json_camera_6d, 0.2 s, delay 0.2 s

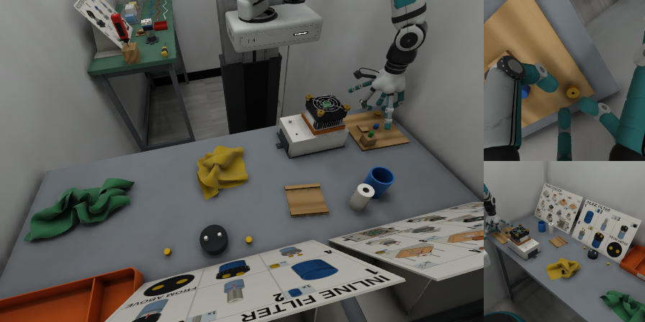R 491 -194 824, 6 64 76, 97 -21 10, 36, tips 0 -26 132, 113 -36 129, 15 21 133, -15 21 132, -113 -36 129. Base. Camera 578, -6 -64 -76
{"arm": {"position": [0.491, -0.194, 0.824], "rotation": [-0.224, -0.737, 0.638, 0.973, -0.208, 0.102], "gripper": 0.036, "thumb": [0.000, -0.026, 0.132], "index": [0.113, -0.036, 0.129], "middle": [0.015, 0.021, 0.133], "ring": [-0.015, 0.021, 0.132], "little": [-0.113, -0.036, 0.129]}, "base": [0.000, 0.000, 0.000]}

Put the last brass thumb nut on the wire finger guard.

{"arm": {"position": [0.502, -0.187, 0.835], "rotation": [-0.223, -0.737, 0.638, 0.965, -0.258, 0.040], "gripper": 0.035, "thumb": [0.000, -0.026, 0.132], "index": [0.113, -0.036, 0.129], "middle": [0.016, 0.020, 0.132], "ring": [-0.015, 0.021, 0.132], "little": [-0.113, -0.036, 0.129]}, "base": [0.000, 0.000, 0.000]}
